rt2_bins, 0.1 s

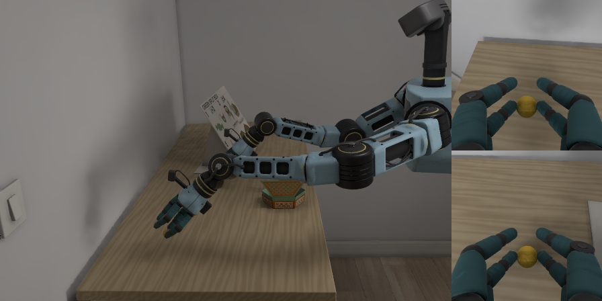R 716 16 60, 66 19 -73, 28 -96 0, 23, tips 19 -20 131, 19 20 131, -19 22 132, -19 -21 132. L 706 513 86, 70 21 -68, 28 -96 0, 24, tips 19 20 131, 19 -20 131, -19 -21 132, -19 22 132. Base. Camera 168 1572 633, 31 -91 -29, -95 -31 -6

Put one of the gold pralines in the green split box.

0 118 140 132 126 136 127 201 128 128 128 128 128 128 128 128 128 128 128 127 128 128 143 128 128 128 199 128 128 128 128 128 128 128 128 128 128 128 128 128 128 128
